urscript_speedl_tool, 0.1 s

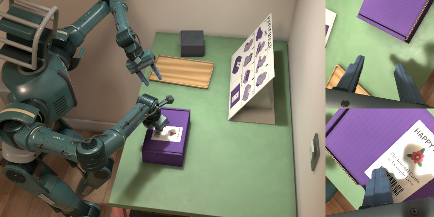R -59 1305 1155, 13 94 31, 76 11 -64, 0. L -77 1219 1336, 47 86 -21, -88 46 -9, 50. Base. Camera 1391, -2 72 69, 100 3 0

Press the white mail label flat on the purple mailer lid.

speedl(in_tool([-0.007, 0.007, -0.090, 0.02, -0.02, 0.01]), a=5) # right
rq_move(255) # right
speedl(in_tool([0.000, 0.000, 0.000, 0.00, 0.00, 0.00]), a=5) # left
rq_move(140) # left
set_base([0.000, 0.000, 0.00])
